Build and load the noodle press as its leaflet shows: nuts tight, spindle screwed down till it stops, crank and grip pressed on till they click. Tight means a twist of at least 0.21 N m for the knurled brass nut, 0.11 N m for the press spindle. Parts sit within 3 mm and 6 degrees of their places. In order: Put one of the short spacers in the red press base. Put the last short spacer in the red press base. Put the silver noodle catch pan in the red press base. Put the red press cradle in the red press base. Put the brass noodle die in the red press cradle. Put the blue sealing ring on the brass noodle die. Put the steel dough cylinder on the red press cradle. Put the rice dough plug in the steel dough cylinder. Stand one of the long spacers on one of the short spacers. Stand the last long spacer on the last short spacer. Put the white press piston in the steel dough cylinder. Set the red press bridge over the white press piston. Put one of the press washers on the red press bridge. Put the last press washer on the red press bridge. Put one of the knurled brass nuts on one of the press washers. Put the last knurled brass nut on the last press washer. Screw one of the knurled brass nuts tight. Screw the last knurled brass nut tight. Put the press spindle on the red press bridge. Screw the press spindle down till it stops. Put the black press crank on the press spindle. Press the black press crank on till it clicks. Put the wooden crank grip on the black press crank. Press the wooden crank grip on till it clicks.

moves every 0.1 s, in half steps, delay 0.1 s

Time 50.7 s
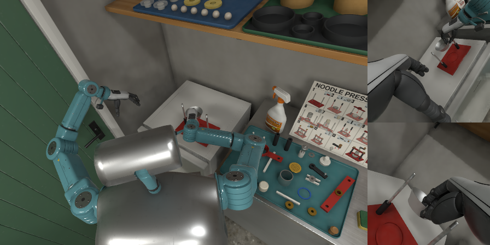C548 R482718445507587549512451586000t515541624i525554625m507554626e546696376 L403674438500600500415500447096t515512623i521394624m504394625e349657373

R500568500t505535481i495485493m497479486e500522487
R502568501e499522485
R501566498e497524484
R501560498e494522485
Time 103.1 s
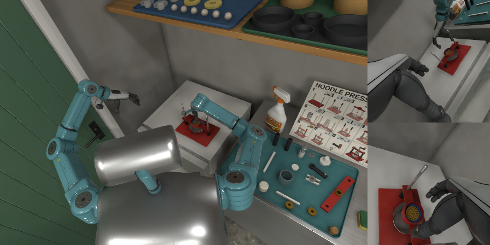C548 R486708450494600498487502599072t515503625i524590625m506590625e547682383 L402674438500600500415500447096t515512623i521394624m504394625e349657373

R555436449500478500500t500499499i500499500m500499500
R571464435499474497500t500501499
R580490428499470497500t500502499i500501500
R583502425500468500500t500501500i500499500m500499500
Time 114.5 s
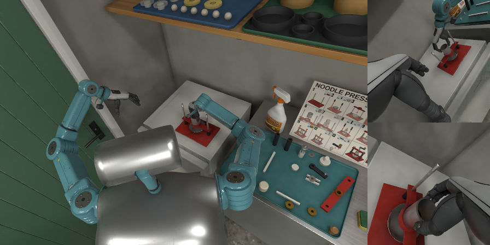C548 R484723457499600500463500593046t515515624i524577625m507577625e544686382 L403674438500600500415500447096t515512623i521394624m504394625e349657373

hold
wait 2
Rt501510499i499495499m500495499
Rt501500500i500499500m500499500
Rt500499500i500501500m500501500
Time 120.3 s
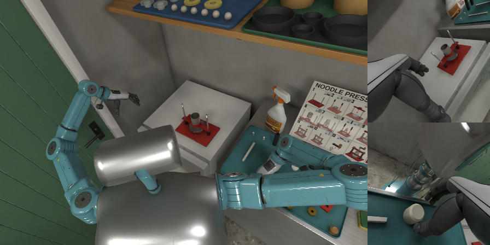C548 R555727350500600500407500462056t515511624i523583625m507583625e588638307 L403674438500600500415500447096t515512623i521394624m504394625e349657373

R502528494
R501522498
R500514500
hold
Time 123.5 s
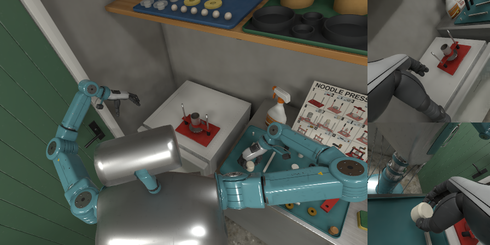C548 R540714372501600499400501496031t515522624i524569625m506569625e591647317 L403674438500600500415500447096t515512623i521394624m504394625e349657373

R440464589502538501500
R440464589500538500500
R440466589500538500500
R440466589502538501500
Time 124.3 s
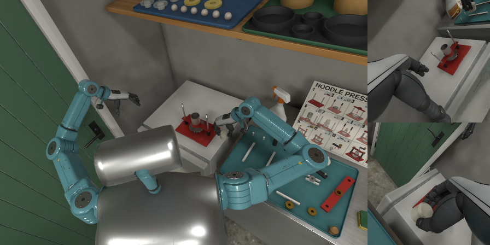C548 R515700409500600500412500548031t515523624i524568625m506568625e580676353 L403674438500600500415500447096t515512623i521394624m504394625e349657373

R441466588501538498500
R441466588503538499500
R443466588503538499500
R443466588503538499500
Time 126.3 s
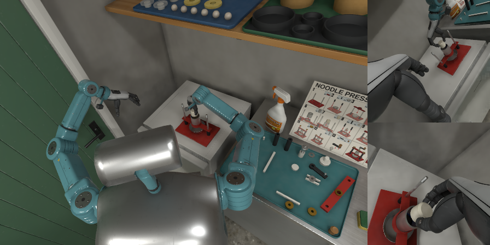C548 R484710456500600500463501593030t516523624i524568625m507568625e543681385 L403674438500600500415500447096t515512623i521394624m504394625e349657373

R500500500
R500502500
R502504501502500501500
R502504501503500499500
R500504500503500499500
R500508500
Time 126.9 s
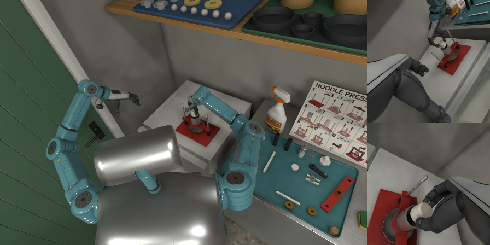C548 R484711457501600501463500593030t516523624i524568625m507568625e543681384 L403674438500600500415500447096t515512623i521394624m504394625e349657373

R500510500t500506499
R500510500
R500510500
R500512500
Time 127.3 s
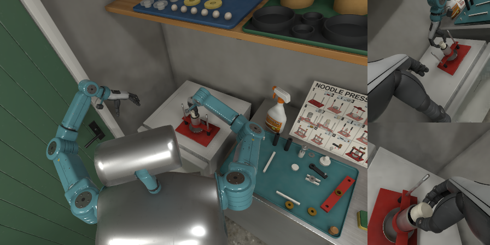C548 R484713457501600501463499593030t516523624i524568625m507568625e543683384 L403674438500600500415500447096t515512623i521394624m504394625e349657373

R500512500
R500512500
R500512500
R500510500
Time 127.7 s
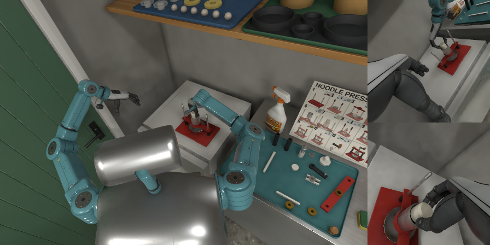C548 R484716457501600501463499593030t516523624i524568625m507568625e543684383 L403674438500600500415500447096t515512623i521394624m504394625e349657373

R500510500
R500508500
R500506500
hold
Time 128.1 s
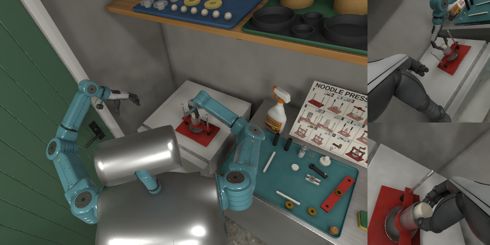C548 R484718457501600501463499593030t516523624i524568625m507568625e543685383 L403674438500600500415500447096t515512623i521394624m504394625e349657373

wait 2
R500500500t500503500i500498500m500499500
Rt500499500i500499500m500499500
Ri500501500m500501500
Rt500499500i500502500m500502500
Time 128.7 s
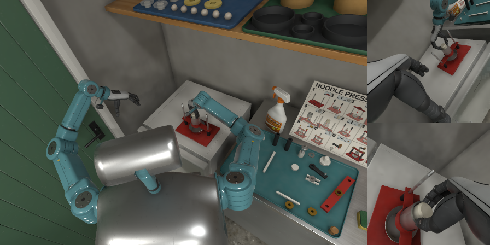C548 R484718457501600501463499593032t516521625i524569626m507569626e543685383 L403674438500600500415500447096t515512623i521394624m504394625e349657373

Rt500498500i500503500m500503500
Rt500497500i500503500m500503500
Rt500492500i500509500m500509500
Rt500495500
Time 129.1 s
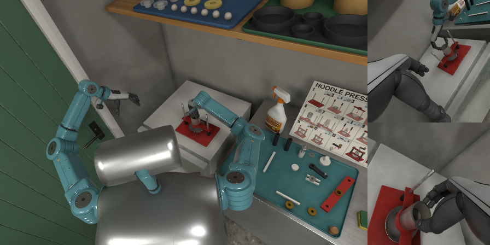C548 R484718457501600501463499593041t515518625i524574626m507574626e543685383 L403674438500600500415500447096t515512623i521394624m504394625e349657373

hold
Rm499502500
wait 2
R500496500
R500488500
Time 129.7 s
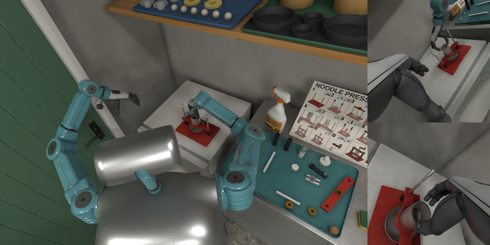C548 R484718457501600501463499593050t515514625i524579626m506579626e543685383 L403674438500600500415500447096t515512623i521394624m504394625e349657373

R500474500
R500456500
R510440495
R525428488500502500500
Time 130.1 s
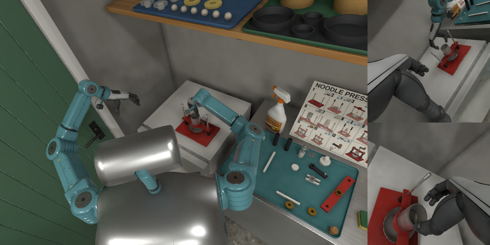C548 R484711457501600501463499593050t515514625i524579626m506579626e544681384 L403674438500600500415500447096t515512623i521394624m504394625e349657373

R553436476500504500500e546470488
R580460464500506500500e572482468
R600482456498506499500
R605490451497508501500
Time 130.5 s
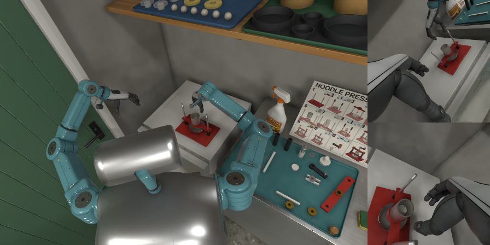C548 R497700451501600502466499594050t515514625i524579626m506579626e557677378 L402674438500600500415500447096t515512623i521394624m504394625e349657373

R605492451497508501500
R603494451498508499500
R603492451498506499500
R605492451498506499500
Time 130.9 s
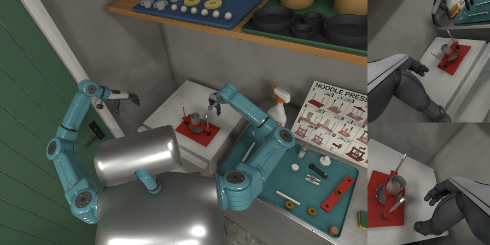C548 R519698440500600501471499596050t515514625i524579626m506579626e573676364 L403674438500600500415500447096t515512623i521394624m504394625e349658373

R605492453500508500500
R605492453500508500500
R603492453497508501500
R603492453497506501500
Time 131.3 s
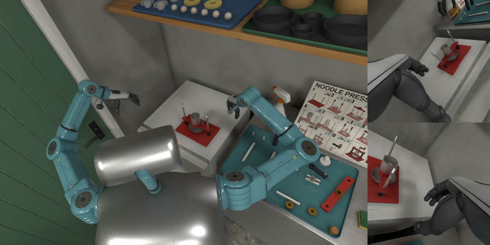C548 R541697430500600501476499597050t515514625i524579626m506579626e585670346 L403674438500600500415500447096t515512623i521394624m504394625e349657373

R603492453498506499500
R605492451500508500500
R605492451500508500500
R605492451500508500500
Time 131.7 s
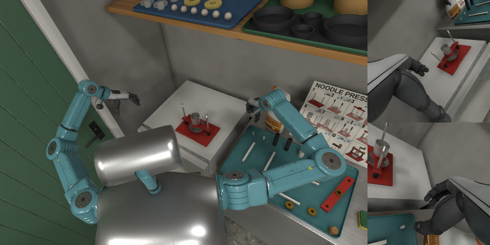C548 R562695420500600501481499598050t515514625i524579626m506579626e591658327 L403674438500600500415500447096t515512623i521394624m504394625e349657373

R600492454498508499500e502448431
R595492458498506499500
R582496464500506500500
R565506469
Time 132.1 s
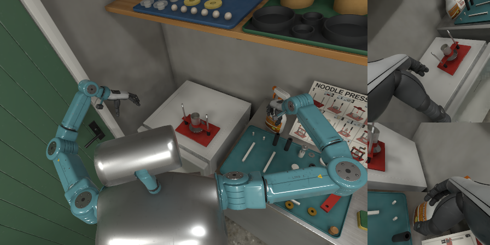C548 R583693411500600500486500599050t515514625i524579626m506579626e591649315 L403674438500600500415500447096t515512623i521394624m504394625e349657373

R543514479500504500500
R522518491
R508514496
hold
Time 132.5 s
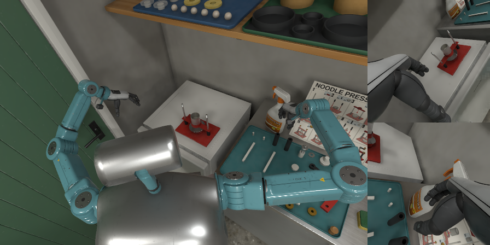C548 R591696407500600501488499599050t515514625i524579626m506579626e591647312 L403674438500600500415500447096t515512623i521394624m504394625e349657373

hold
hold
R497506501t500503500i500497500m500497500
R496510501t500506500i500495500m500494500
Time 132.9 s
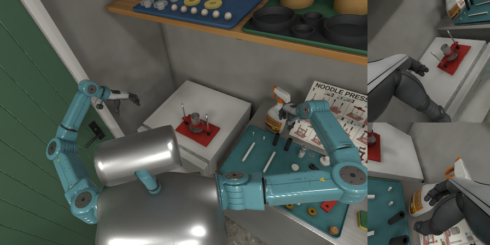C548 R590697407500600501488499599049t515515625i524579626m506579626e591647312 L403674438500600500415500447096t515512623i521394624m504394625e349657373

R494518500i500495500
R492528499498500499500i500498499m500498499
R488540498t500507499i500496499m500497499
R484546499t500501500i500499500m500499500
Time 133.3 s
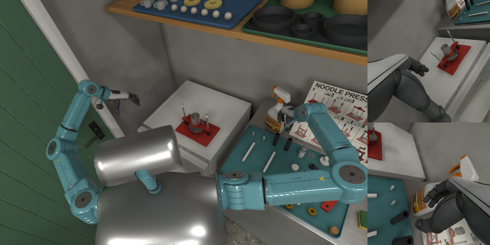C548 R589702407500600500488500599037t516521624i524574625m506574625e591647312 L403674438500600500415500447096t515512623i521394624m504394625e349657373

R484550499
R484550499
R487546500
R492540499t500499500
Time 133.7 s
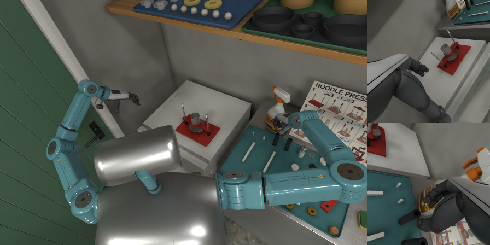C548 R585713407500600500488500599037t515521625i524574625m506573625e591648313 L403674438500600500415500447096t515512623i521394624m504394625e349657373

R496534499
R498528499
R500522500
R502514501
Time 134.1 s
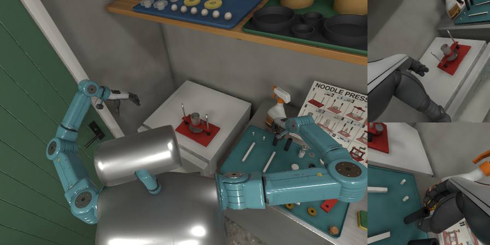C548 R585719407500600500488500599037t515521625i524574625m506573625e591649315 L403674438500600500415500447096t515512623i521394624m504394625e349657373

R500508500
hold
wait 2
Rt500505500i500495500m500495500
hold
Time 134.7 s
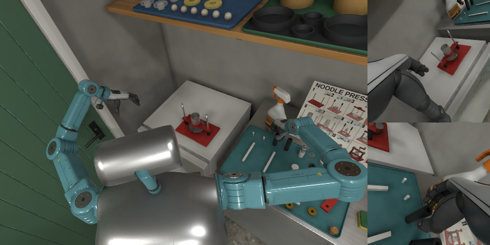C548 R585720407500600500488500599037t515521625i524573625m506573625e591649315 L403674438500600500415500447096t515512623i521394624m504394625e349657373

Rt500505500i500495500m500495500
Rt500505500i500495500m500495500
Rt500504500i500495500m500495500
Rt500505500i500495500m500495500
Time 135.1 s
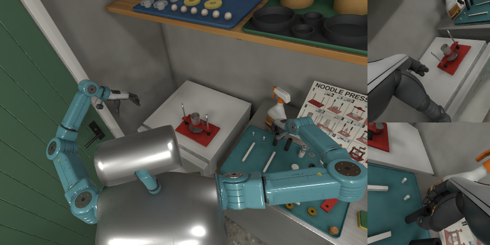C548 R585720407500600500488500599024t516527625i524566626m506566626e591649315 L403674438500600500415500447096t515512623i521394624m504394625e349657373

Rt500504500i500495500m500495500
Rt499504500i500495500m500495500
Rt499500500i500494500m500499500
Rt500502499i500499499m500499499
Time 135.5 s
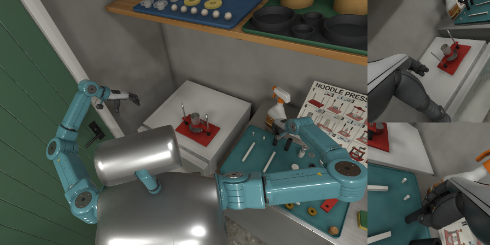C548 R585720407500600500488500599016t515530625i524561626m506561626e591649315 L403674438500600500415500447096t515512623i521394624m504394625e349657373

Rt501508498i499498499m500497498
Rt501513497i499497499m500495498
R500496500t501511497i499496499
R500488500i499495498m500495498
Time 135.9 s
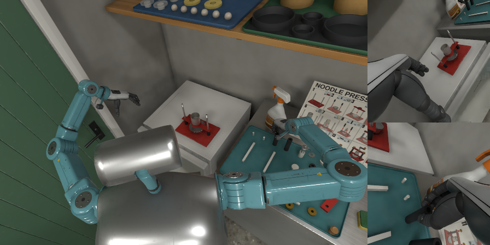C548 R585720407500600500488500599014t515532624i524561626m506561625e591649315 L403674438500600500415500447096t515512623i521394624m504394625e349657373

R500476500m500494498
R500464500
R490452505
R474442514
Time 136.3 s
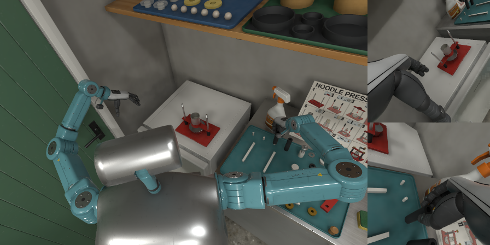C548 R585714407500600500488500599014t515531624i524560625m506561625e591648314 L403674438500600500415500447096t515512623i521394624m504394625e349657373

R448444529
R423456541
R407468551
R402472553499500502500t501511497i499495499
